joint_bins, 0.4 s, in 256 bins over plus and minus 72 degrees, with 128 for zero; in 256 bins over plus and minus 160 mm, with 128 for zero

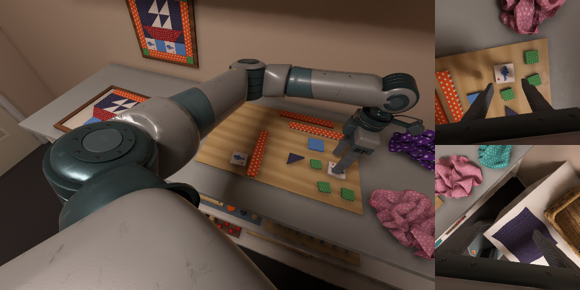R joints 105 68 -80 123 -72 106 -102, 453 -367 273, 0 0 -100, -32 -95 0, 128. L joints 76 25 -76 93 78 -99 4, 632 105 67, -2 1 -100, -87 -49 1, 69. Torso joints 661. Base. Head 52 50. Camera 103 59 581, 39 51 -77, 79 -61 0

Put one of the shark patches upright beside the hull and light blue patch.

128 128 128 128 128 128 128 255 127 125 127 124 126 130 125 137 128 128 128 128 128 128
